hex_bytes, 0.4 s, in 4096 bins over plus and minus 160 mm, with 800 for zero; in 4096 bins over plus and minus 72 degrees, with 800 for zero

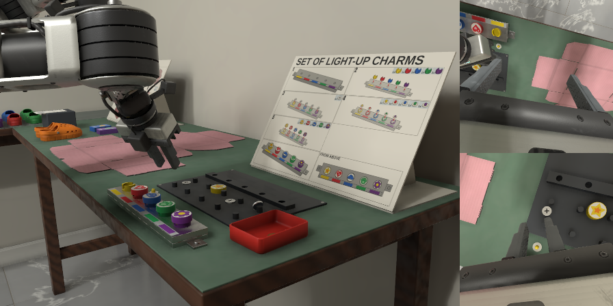R -139 210 872, 25 82 52, 89 2 -46, 28. L -281 29 937, 0 100 0, -55 0 84, 110. Base. Camera 1051, -1 22 98, 100 3 0

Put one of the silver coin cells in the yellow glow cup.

8F88BB94B65F8769F0BEE800800800800800800000800800800
